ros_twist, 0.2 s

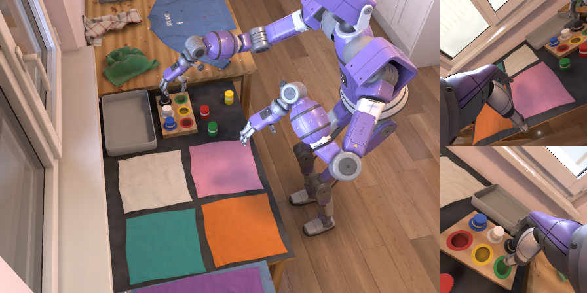R 653 -265 94, 1 0 -100, 100 0 1, 52, tips 15 13 125, 23 80 125, 6 81 126, -10 40 66. L 427 130 181, 0 0 -100, -100 0 0, 96, tips 15 12 123, 21 -106 124, 4 -106 125, -12 -107 122. Base. Camera 840 1077 1392, -17 -60 -78, -96 28 -1

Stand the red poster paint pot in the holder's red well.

right_twist: {linear: {x: -0.140, y: 0.099, z: -0.001}, angular: {x: 0.00, y: 0.00, z: 0.00}}
right_gripper: {position: 0.052}
right_thumb: {thumb_x: 0.000, thumb_y: 0.000, thumb_z: 0.000}
right_index: {index_x: 0.000, index_y: 0.000, index_z: 0.000}
right_middle: {middle_x: 0.000, middle_y: 0.000, middle_z: 0.000}
right_ring: {ring_x: 0.000, ring_y: 0.000, ring_z: 0.000}
left_twist: {linear: {x: 0.000, y: 0.000, z: 0.000}, angular: {x: 0.00, y: 0.00, z: 0.00}}
left_gripper: {position: 0.096}
left_thumb: {thumb_x: 0.000, thumb_y: 0.000, thumb_z: 0.000}
left_index: {index_x: 0.000, index_y: 0.000, index_z: 0.000}
left_middle: {middle_x: 0.000, middle_y: 0.000, middle_z: 0.000}
left_ring: {ring_x: 0.000, ring_y: 0.000, ring_z: 0.000}
cmd_vel: {linear: {x: 0.000, y: 0.000}, angular: {z: 0.00}}
